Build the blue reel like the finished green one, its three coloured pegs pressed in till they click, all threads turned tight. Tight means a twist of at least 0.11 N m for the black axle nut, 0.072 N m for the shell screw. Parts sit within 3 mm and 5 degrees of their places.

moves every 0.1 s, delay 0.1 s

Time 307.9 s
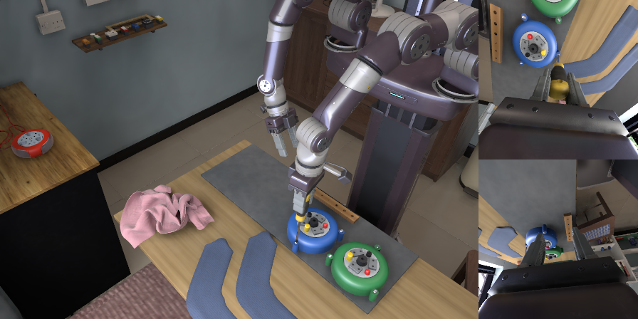C542 R545706492530590468573500568053e544588522 L547694423500600500460500408031e592590449

L501498500501443501500
L501499500501442501500
L502499500501442500500
L501499500500442500500
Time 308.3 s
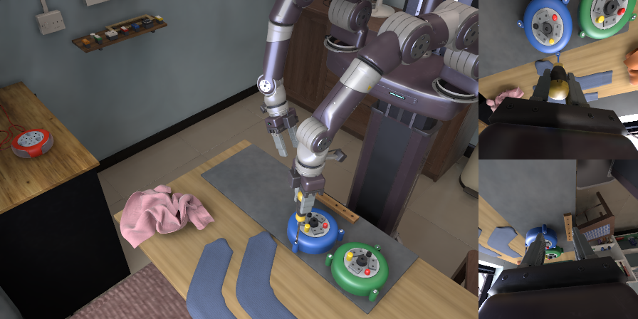C542 R545706492530590468573500568053e544588522 L547694423500600500546500411031e592590449

L501499500500442500500
L501499501501442501500
L502499501501442501500
L502499500500442500500
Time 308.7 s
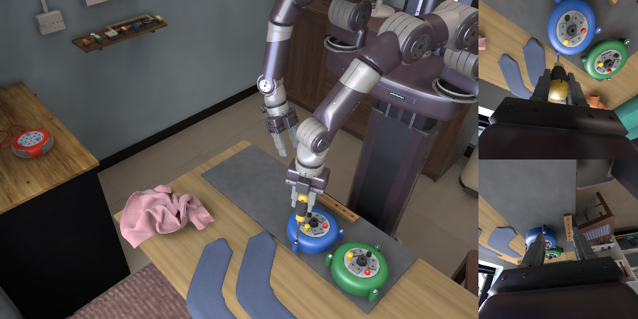C542 R545706492530590468573500568053e544588522 L547694423500600500595500470031e592590449

L501499500500442500500
L501499501500442501500
L501499501500442501500
L502499501501446501500
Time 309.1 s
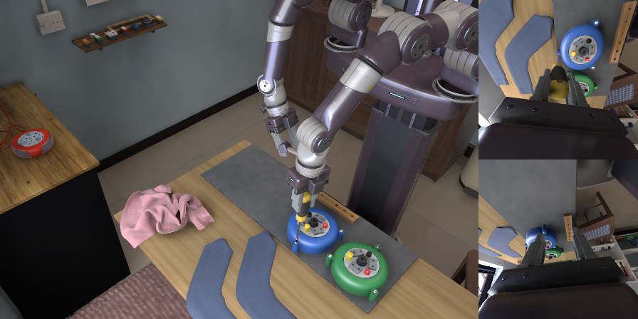C542 R545706492530590468573500568053e544588522 L547694423500600500583500556031e592590449

L502502501501467500500
L501505501500489500500
hold
hold
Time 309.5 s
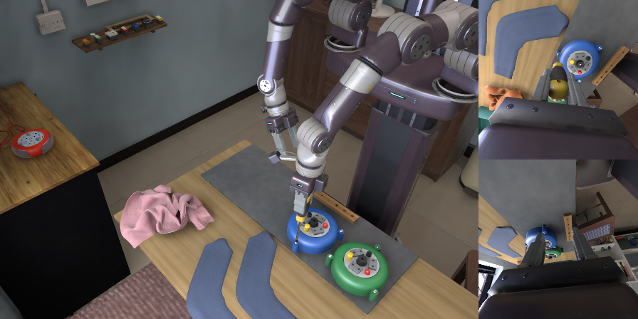C542 R546706492530590467573500568053e544588522 L547695423500600500554500584031e592590449

hold
L501504500500525500500
L501504500499550500500
L502503500499558500500
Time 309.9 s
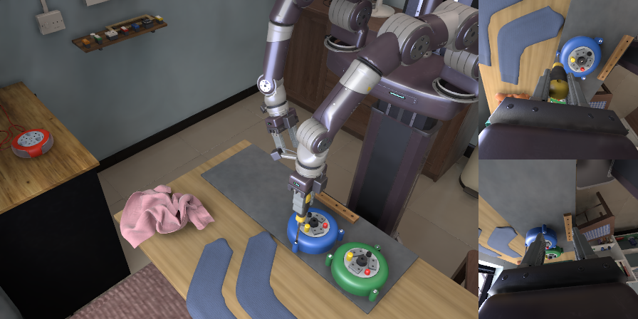C542 R545706492530590468573500568053e544588522 L547695423500600500574500567031e592591449

L502503500499559500500
L501503499499559499500
L501503499499559499500
L501503500499559500500
